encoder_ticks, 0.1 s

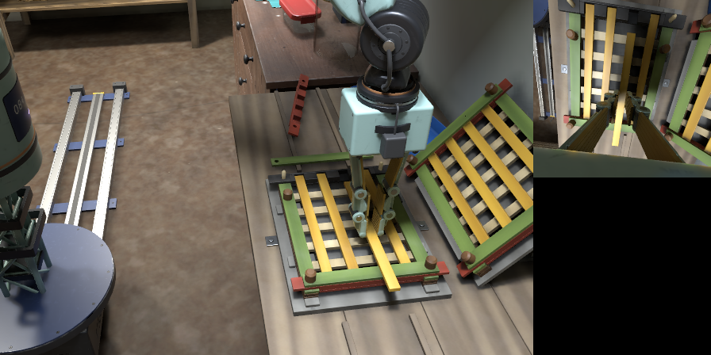R joints 30 58 79 -4 42 -117, 829 -489 58, 0 -6 -100, 100 0 0, 17. Torso joints 165. Camera 563 -1142 706, 10 77 -63, 99 -13 -1
2394,2706,2949,1999,2521,715,17,165

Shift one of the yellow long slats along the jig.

2393,2707,2955,1973,2504,735,0,165
